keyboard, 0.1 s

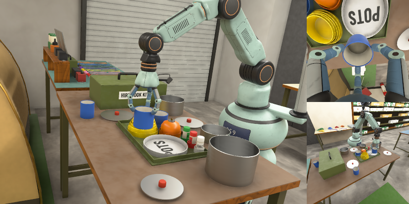R -3 321 998, 0 100 -1, -22 -1 -98, 74, tips 0 -45 146, 39 22 146, -40 23 146. Base. Camera 490, 3 28 96, 100 -9 0

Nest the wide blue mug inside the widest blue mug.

> d6 r1 w23 x15
